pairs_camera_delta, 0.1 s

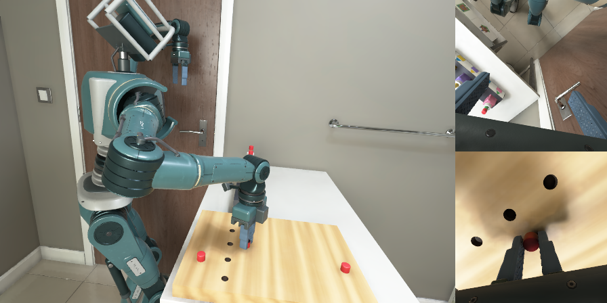R 51 241 688, -7 95 29, 52 -22 83, 20. L -205 -299 1091, -7 95 29, -47 -29 84, 110. Base. Camera 479, 7 -95 -29

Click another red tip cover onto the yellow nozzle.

R: position x=+1 y=-8 z=-2 grip=-11 | base forward=+0 left=+0 turn_left=+0.0
